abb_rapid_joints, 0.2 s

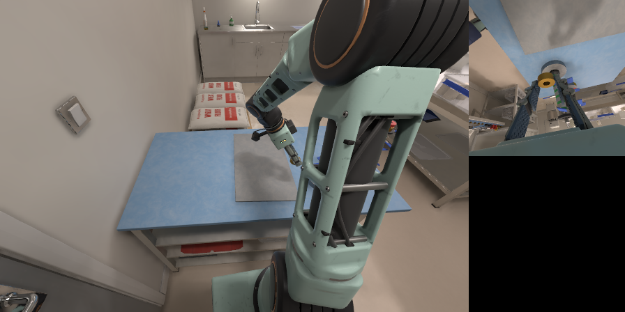R joints 16 17 16 117 -47 59 122, 431 -178 206, -4 -56 -82, 100 -7 0, 37. Torso joints 341. Base. Camera 0 123 680, 70 -10 -71, -15 -99 0
MoveAbsJ [16.3,16.8,15.5,116.9,-47.0,59.0,121.9], vmax, fine, tool0;
g_MoveTo 37.3;
Set_torso [340.8];
Set_base [0.0,0.0,0.0];

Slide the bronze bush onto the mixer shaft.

MoveAbsJ [19.5,14.0,14.1,113.2,-45.3,60.8,113.1], vmax, fine, tool0;
g_MoveTo 27.6;
Set_base [-0.1,-0.2,0.0];
